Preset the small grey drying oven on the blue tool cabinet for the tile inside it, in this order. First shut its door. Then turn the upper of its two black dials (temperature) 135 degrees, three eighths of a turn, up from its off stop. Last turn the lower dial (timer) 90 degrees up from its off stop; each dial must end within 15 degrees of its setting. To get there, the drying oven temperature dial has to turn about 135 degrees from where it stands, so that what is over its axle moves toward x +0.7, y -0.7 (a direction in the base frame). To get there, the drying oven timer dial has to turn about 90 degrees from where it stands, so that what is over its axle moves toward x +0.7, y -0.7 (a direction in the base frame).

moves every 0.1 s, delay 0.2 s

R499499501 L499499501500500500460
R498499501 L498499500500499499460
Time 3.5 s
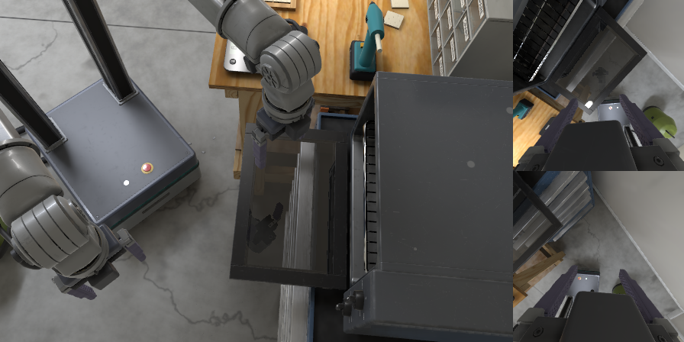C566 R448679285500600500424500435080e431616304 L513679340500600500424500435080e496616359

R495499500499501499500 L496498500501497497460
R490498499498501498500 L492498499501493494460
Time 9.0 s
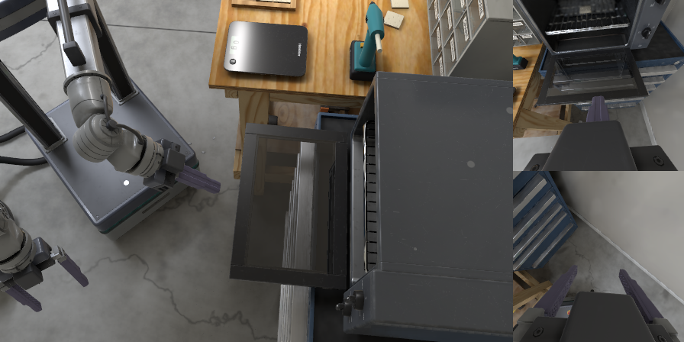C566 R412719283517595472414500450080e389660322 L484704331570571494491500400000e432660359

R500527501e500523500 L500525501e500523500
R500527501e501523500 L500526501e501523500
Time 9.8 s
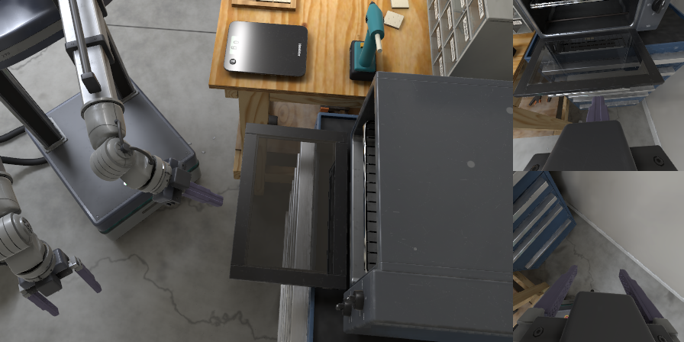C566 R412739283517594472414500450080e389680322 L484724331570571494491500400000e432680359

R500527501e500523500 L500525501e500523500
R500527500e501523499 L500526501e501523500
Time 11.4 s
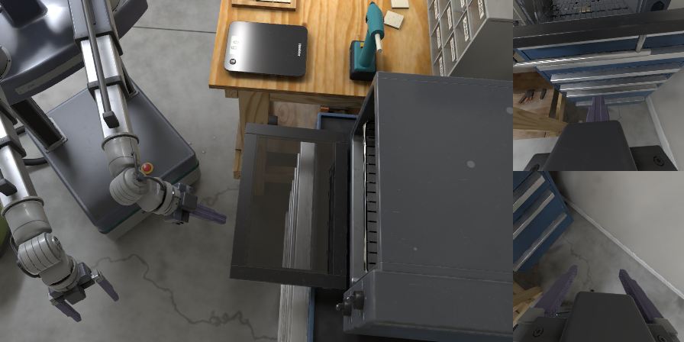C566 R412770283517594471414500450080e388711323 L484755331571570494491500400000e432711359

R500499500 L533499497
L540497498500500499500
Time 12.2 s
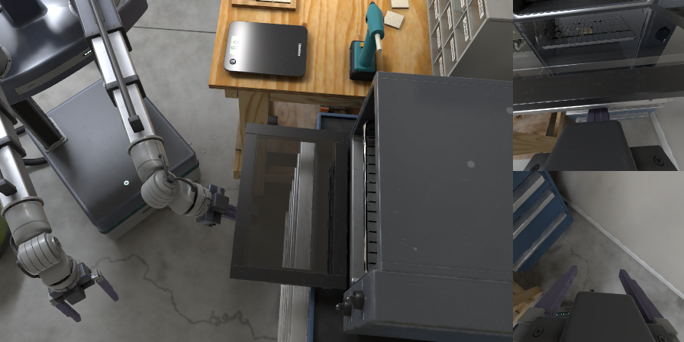C566 R412770282517594471413500450080e388711323 L503748329581558493491500400000e442711357

L507460501499500481500
L508458500499500480500
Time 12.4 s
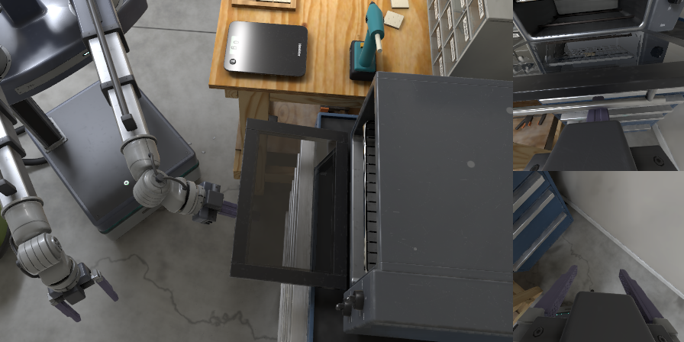C566 R412770283517594471413500450080e388711323 L504742329587549492491500400000e441711357

L510457500498500480500
L511457500498500481500
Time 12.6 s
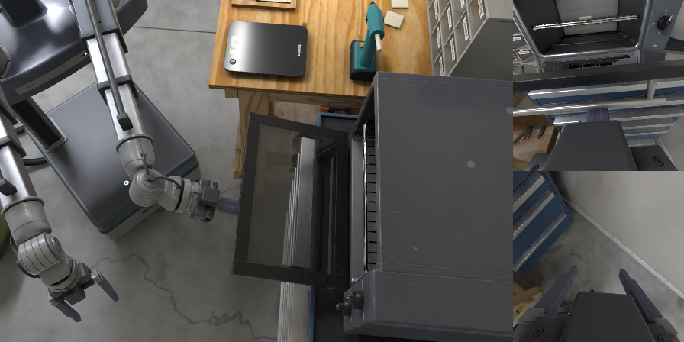C566 R412770283517594471414500450080e388711323 L506732329594533492491500400000e438711358

L514456500498500480500
L516456499498500480500
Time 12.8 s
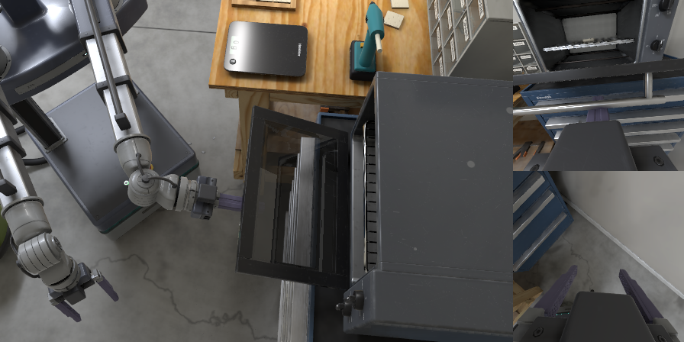C566 R412770283517594471414500450080e388711323 L507725329597523492491500400000e438711358

L518456499498500480500
L520457499498500480500
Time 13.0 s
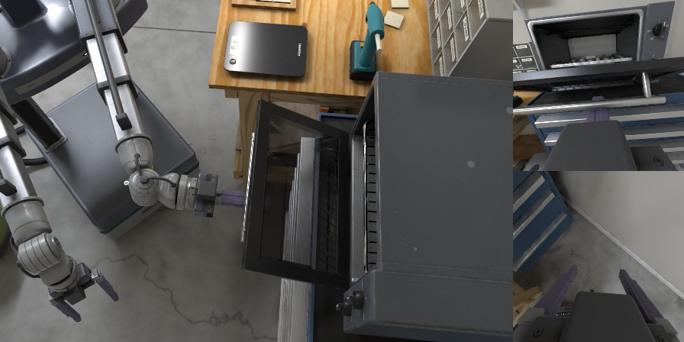C566 R412770283517594471414500450080e388711323 L510717329599509492492500400000e439711358

L525457499498500481500
L530460498499500482500
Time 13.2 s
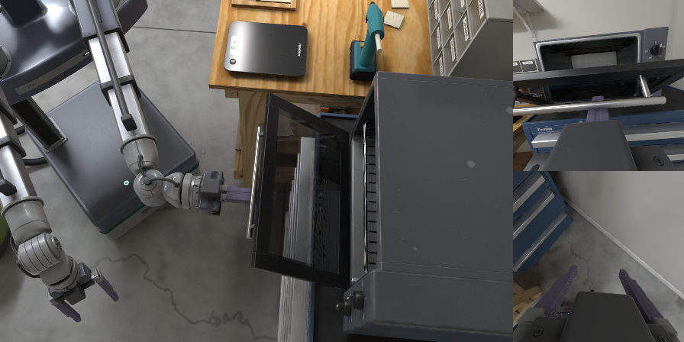C566 R412770283517594471414500450080e388711323 L514706328599492492492500400000e444711357

L535466498499500484500
L540471497499500487500
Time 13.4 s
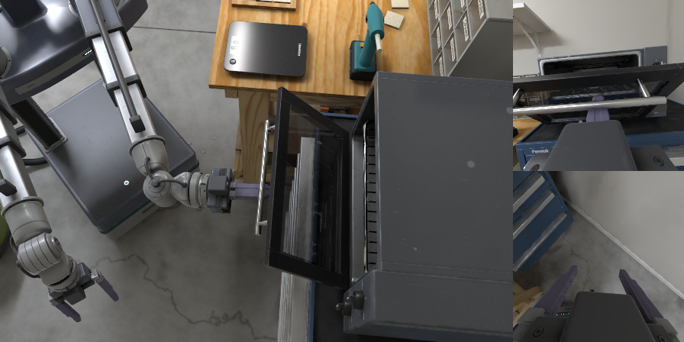C566 R412770283517594471414500450080e388711323 L518700328598482492491500400000e447711356

L543477497499500489500
L542482497499500492500
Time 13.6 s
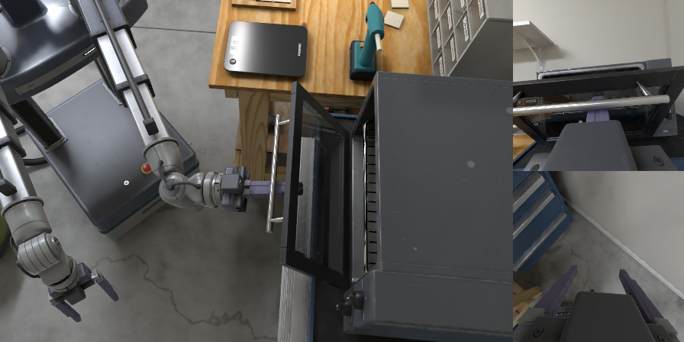C566 R412770283517594471414500450080e388711323 L525693327595471492491500400000e455711355

L533489498499500495500
L523494499500500497500
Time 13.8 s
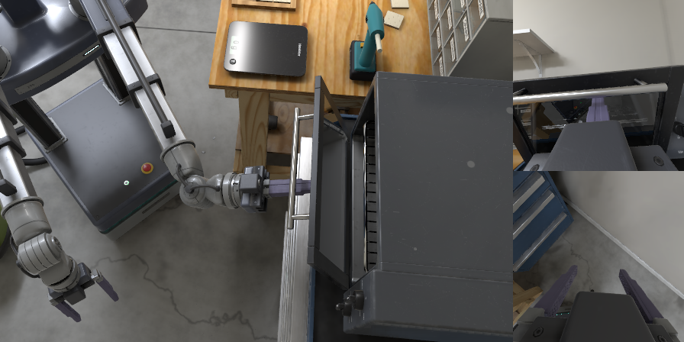C566 R412770283517594471414500450080e388711323 L534688327593463492492500400000e464711354

L517496500
L515497500500500499500
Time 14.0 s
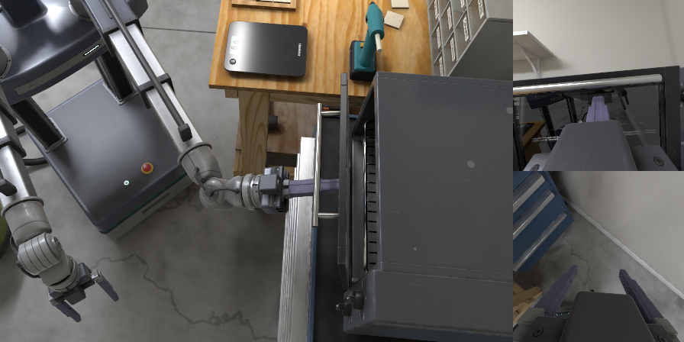C566 R412770283517594471414500450080e388711323 L543685326591459492492500400000e474711352

L514498499
L513498499
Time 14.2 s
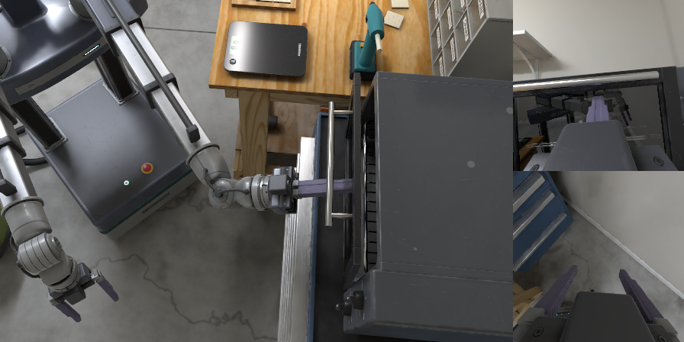C566 R412770283517594471414500450080e388711323 L547685326590458492492500400000e477711352

L508498500
hold
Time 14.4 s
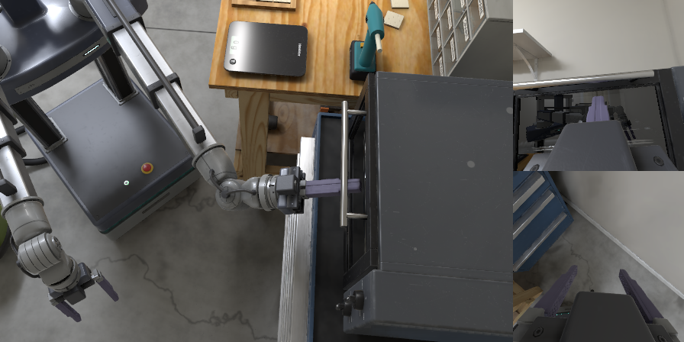C566 R412770283517594471414500450080e388711323 L549685325590458492492500400000e479711351

hold
L498501498500500501500
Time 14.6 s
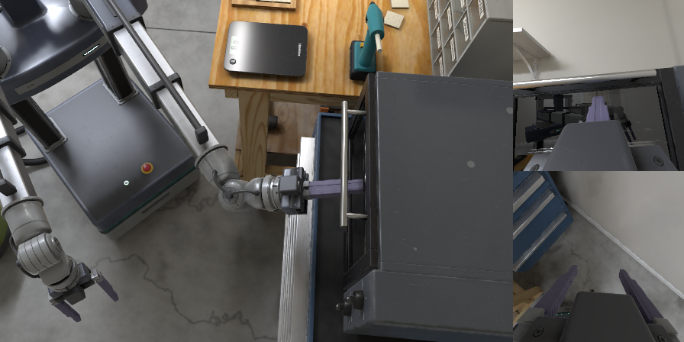C566 R412770283517594471413500450080e388711323 L550685325590458492492500400000e480711351

L489505494500500503500
L474510488500500506500
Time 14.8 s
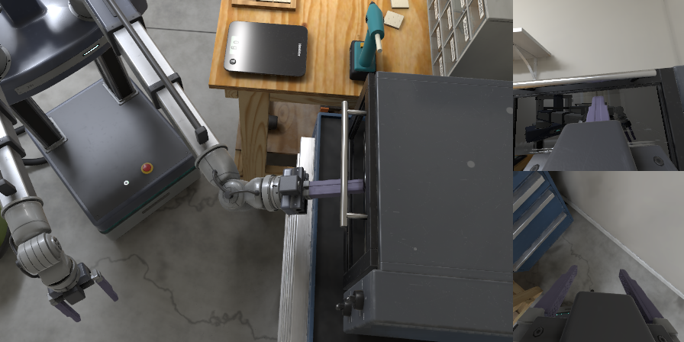C566 R412770283517594471413500450080e388711323 L550685325590458492492500400000e480711351

L463515483500500508534
L463520475500500510500
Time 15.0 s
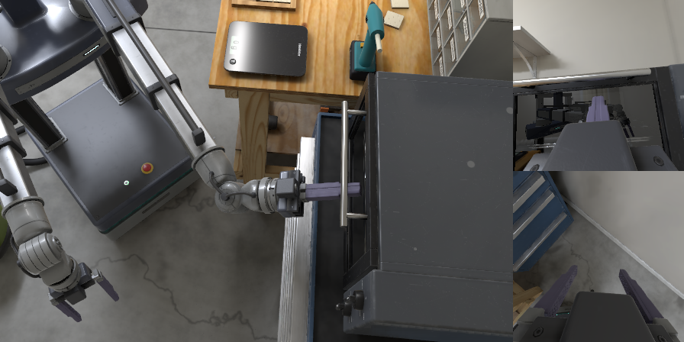C566 R412770283517594471414500450080e389711323 L547686324592461492492500400000e478711350

L472523467501500512500
L484524459501500512500
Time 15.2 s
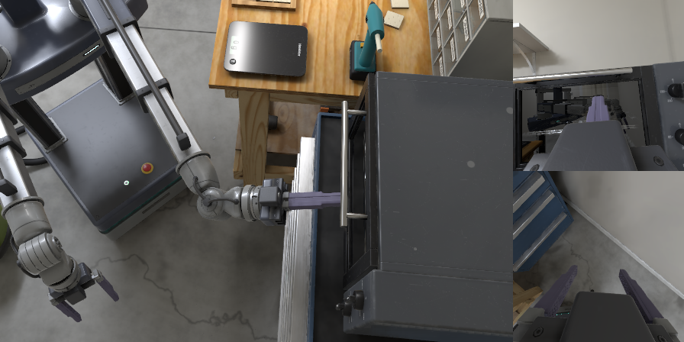C566 R412770283517594471414500450080e388711323 L537691318595468492491499400000e466711345

L493524454501500512500
L498523452501499511500
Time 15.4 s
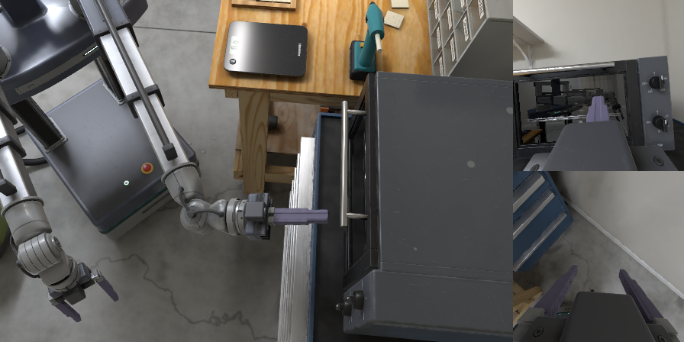C566 R412770283517594471414500450080e388711323 L533696309597477492492500400005e462711337

L499522452501500511500
L498521453501500510500
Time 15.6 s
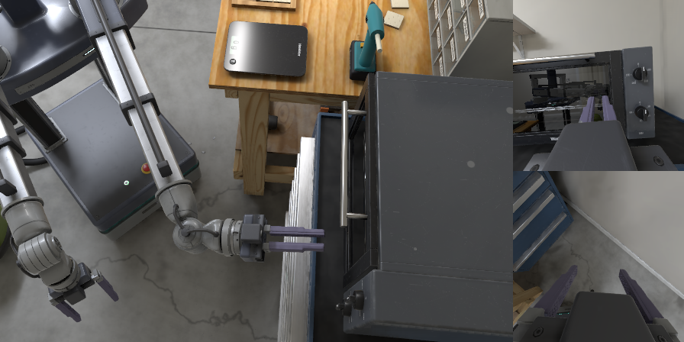C566 R412770283517594471414500450080e388711323 L533701299598484492492500400023e461711327

L497520456501501510500
L496516465501501508500
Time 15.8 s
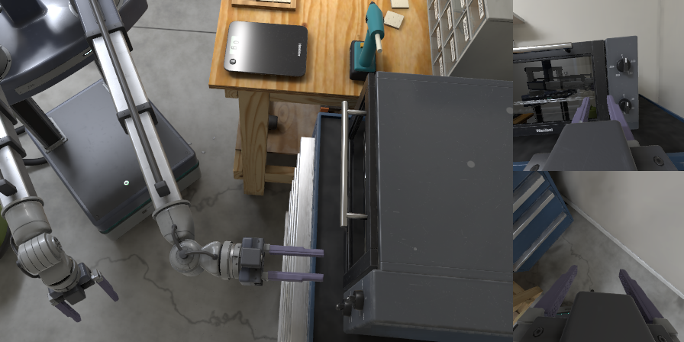C566 R412770282517594471413500450080e388711323 L533705292599490492492500400034e461711322

L497510478501501505500
L498504491
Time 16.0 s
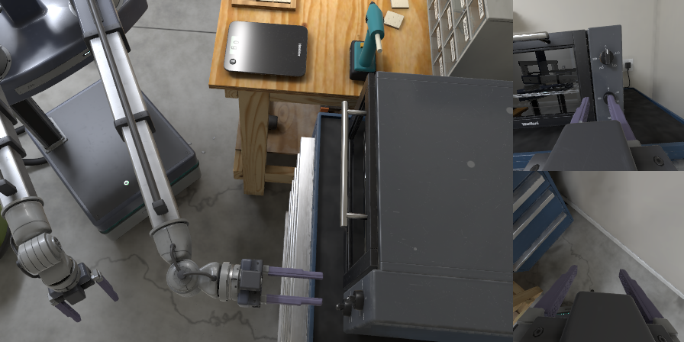C566 R412770282517594471413500450080e388711323 L532710281600498492492500400034e460711310

L499500498500500501500
hold
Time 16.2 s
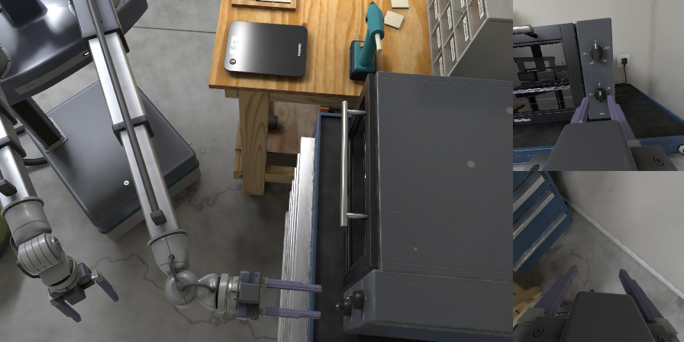C566 R412770282517594471414500450080e388711323 L531711278600500491491500400034e460711307

hold
R500497501 L500497501
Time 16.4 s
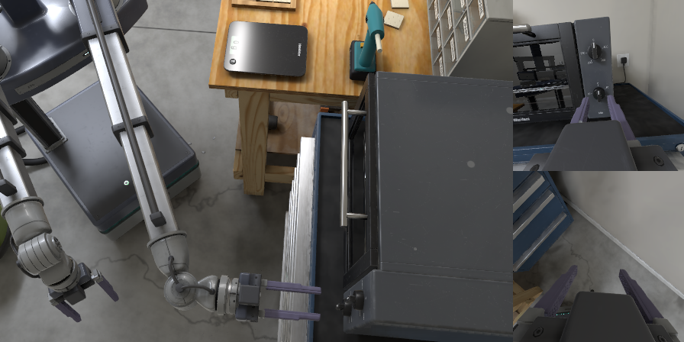C566 R412770282517594471414500450080e388711323 L531711278600500491491500400034e460711307

R500491501e500492501 L500491501e500492500
R500483501e500484501 L500483501e500484500
R500474501e499479502 L500474502e500479500
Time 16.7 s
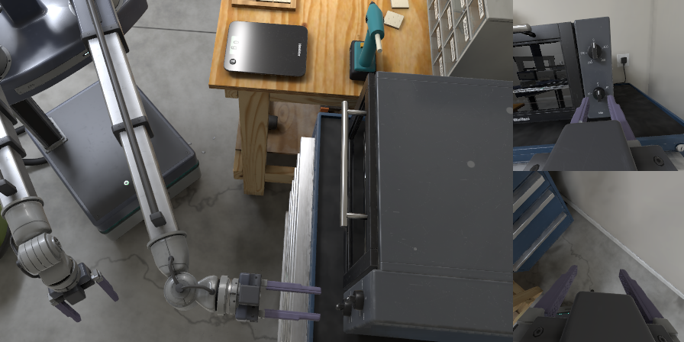C566 R412769282517594471414500450080e388710323 L531711278600500491491500400034e460710307

R500469501e498477504 L500469502e500477500
R499469501e498477504 L500469501e500477500
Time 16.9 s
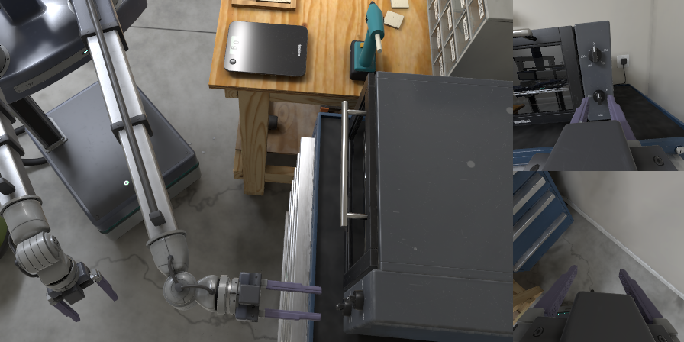C566 R412766282517594471413500450080e388705323 L531707278600500491491500400034e460705307

R499470501e499477502 L500472501e500477500
R500470500e499477501 L500472501e500477500
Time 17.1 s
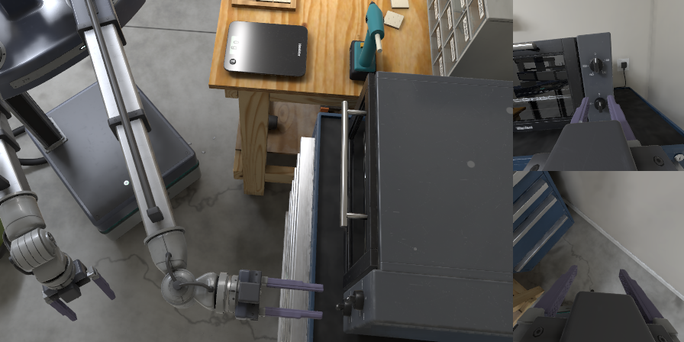C566 R412760283518594470414500450080e388700324 L531701278600499491491500400034e460700307

R500470500e500477501 L500473501e500477500
R500473501e501477499 L500476501e500477500
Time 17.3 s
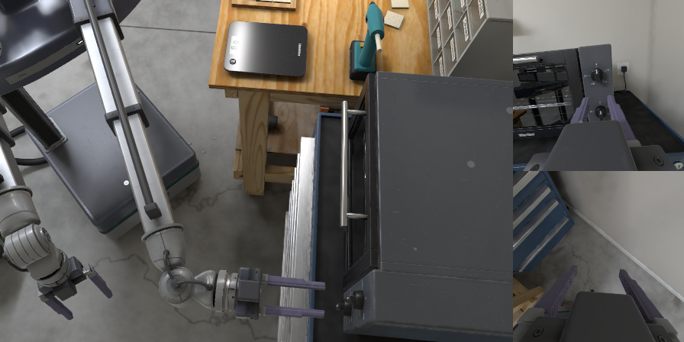C566 R412756283518593469414500450080e388698324 L532697278600498491491500400034e460698307

R500480501e502480497 L499483501e500480500
R500490501
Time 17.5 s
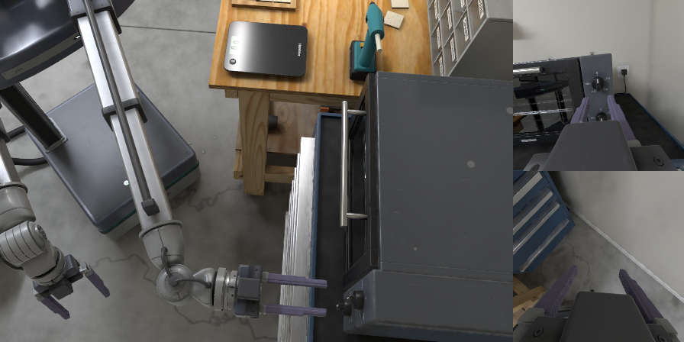C566 R412750282518593469414500450080e388690323 L532691278600498491491500400034e460690307

hold
L500500501
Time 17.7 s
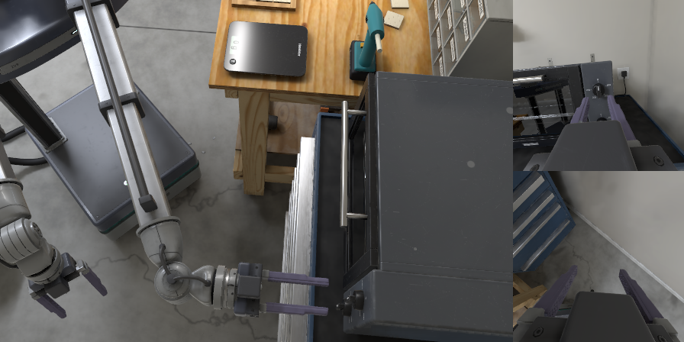C566 R412746282517594471414500450080e388687323 L531688278600500491491500400034e460687307

hold
hold
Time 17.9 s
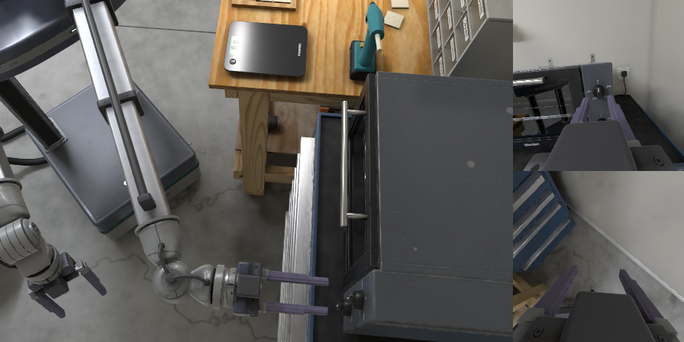C566 R412747283517594471414500450080e388687323 L531688278600500491491500400034e460687307

L507498500
L514498500
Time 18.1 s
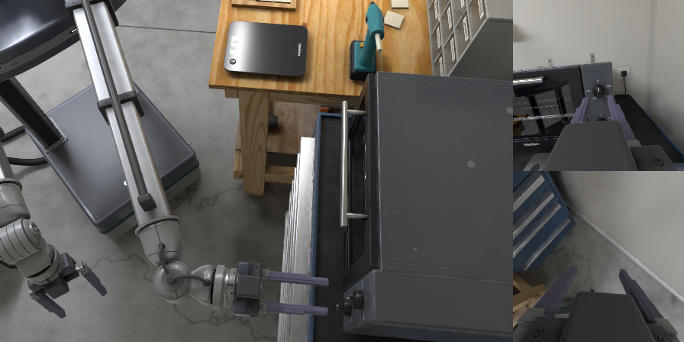C566 R412747282517594471414500450080e388688323 L531688278600500491491500400034e460688307

L518498500
L518498500
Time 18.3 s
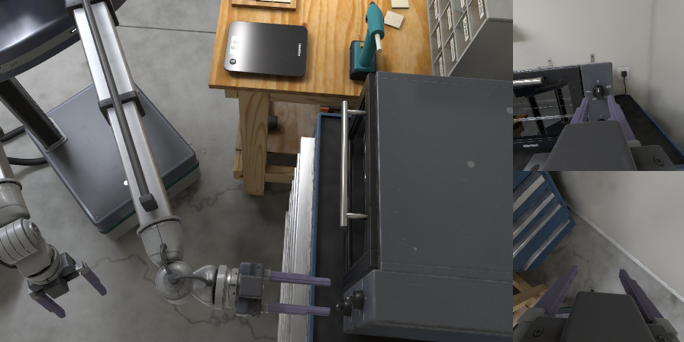C566 R412747283517594471414500450080e388688323 L533688278600500492492500400034e461688307

L515498499
L512498499
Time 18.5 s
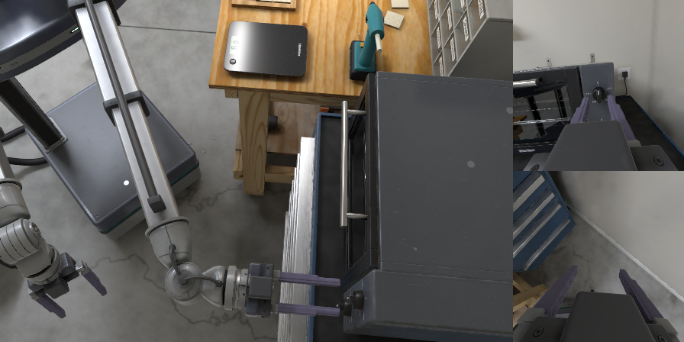C566 R412747282517594471414500450080e388688323 L538688278600500492492500400034e466688307

L507499500
hold
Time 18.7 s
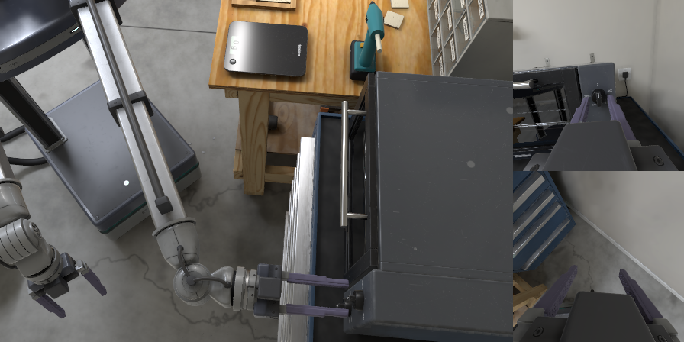C566 R412747282517594471414500450080e388688323 L541688277600500491491500400034e468688306

hold
L500498502500500500466
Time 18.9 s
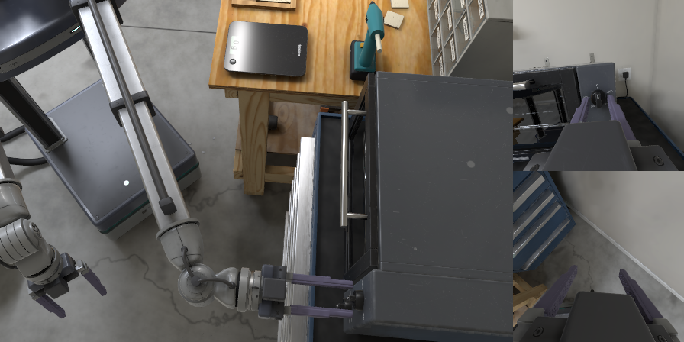C566 R412747282517594471414500450080e388688323 L541688277600500491491500400034e469688306

hold
hold
hold
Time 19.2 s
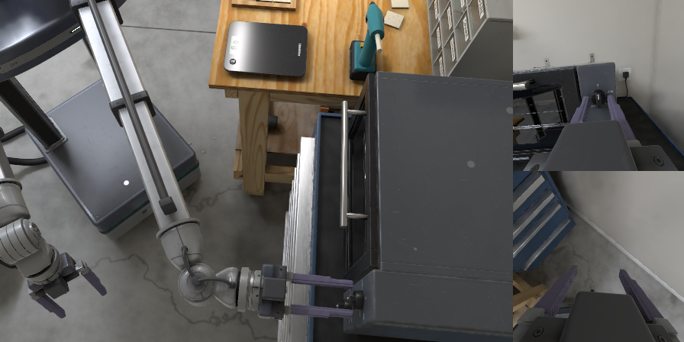C566 R412747282517594471414500450080e388688323 L541688277600500491491500400031e469688306

hold
hold
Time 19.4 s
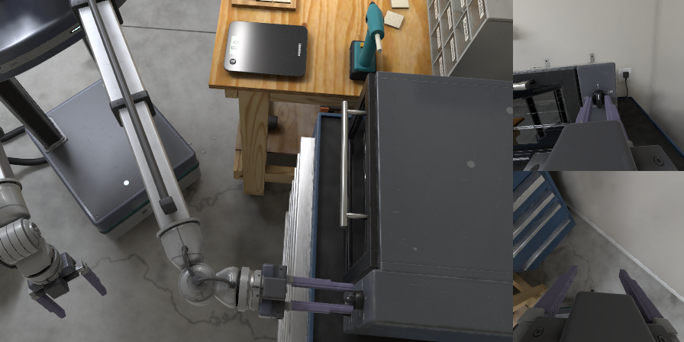C566 R412747282517594471414500450080e388688323 L541688277600500491491500400013e469688306

hold
hold
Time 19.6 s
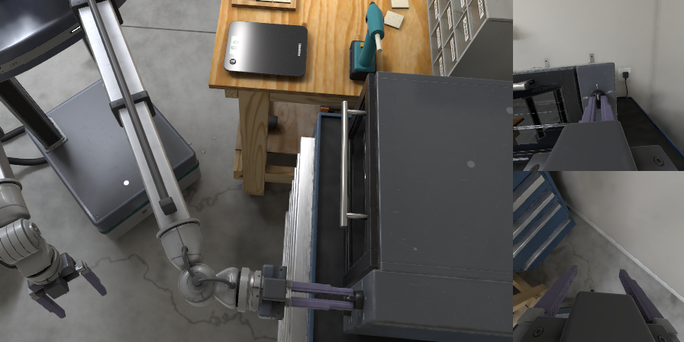C566 R412747282517594471414500450080e388688323 L541688277600500491491500400009e469688306

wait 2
L499498502510500499500
L499498502523500498500
L499498502534500497500
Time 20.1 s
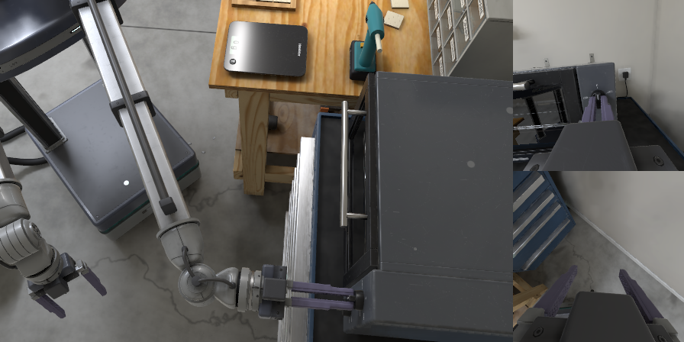C566 R412747282517594471414500450080e388688323 L541688277600500491491502400009e469688306

L499498502542500496500
L499498502545500496500
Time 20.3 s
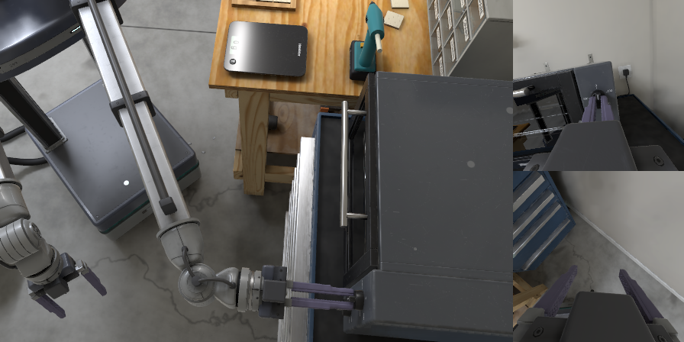C566 R412747282517594471414500450080e388688323 L541688277600500491492521403009e469688306

L499498502546500496500
L499498502547500495500
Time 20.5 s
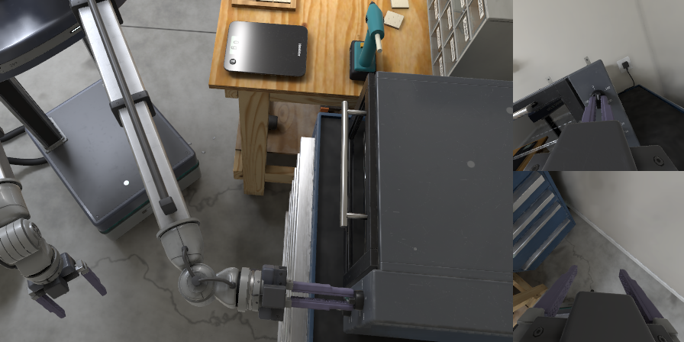C566 R412747283517594471414500450080e388688323 L541688277600500491492550413009e469688306

L499498502547500495500
L499499501546500496500
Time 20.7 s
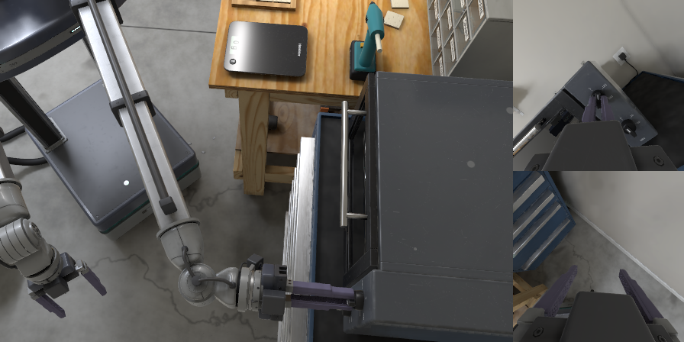C566 R412747283517594471414500450080e388688323 L541688277600500491494569428009e469688306

L499499501545500496500
L499499501546500496500
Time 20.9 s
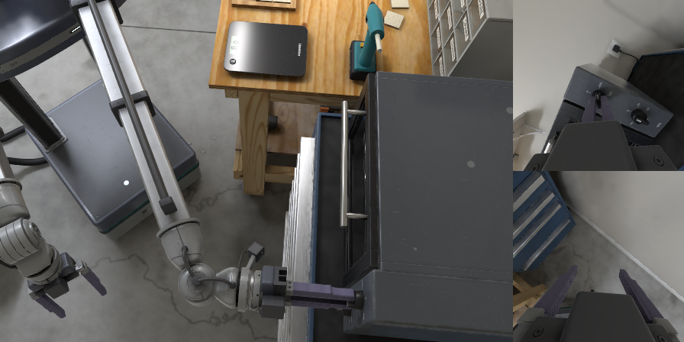C566 R412747283517594471414500450080e388688323 L541688277600500491497592462009e469688306

L499499501546500496500
L499499501546500496500
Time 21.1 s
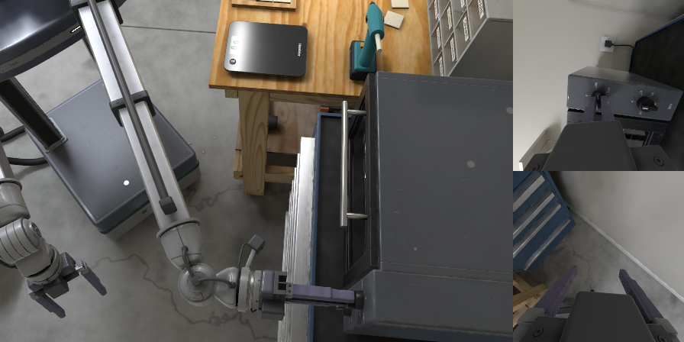C566 R412747283517594471414500450080e388688323 L541688277600500491499599485009e469688306

L499499501545500496500
L499499501539500496500
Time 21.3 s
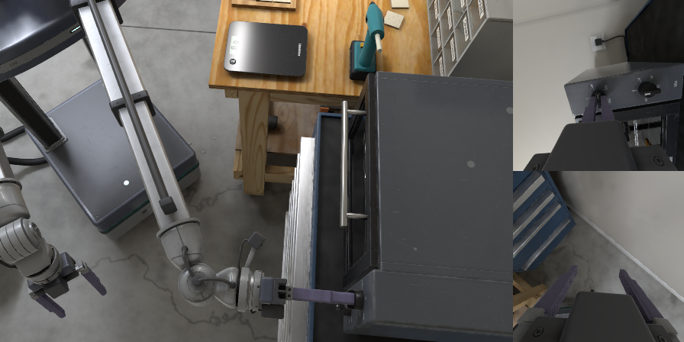C566 R412747283517594471414500450080e388688323 L541688277600500491502597525009e469688306

L499499501531500497500
L499499501518500498500
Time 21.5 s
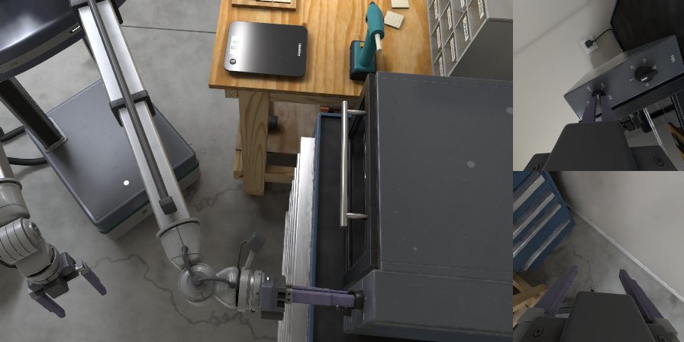C566 R412747283517594471414500450080e388688323 L541688277600500491505585553009e469688306

hold
L499499501501500500500
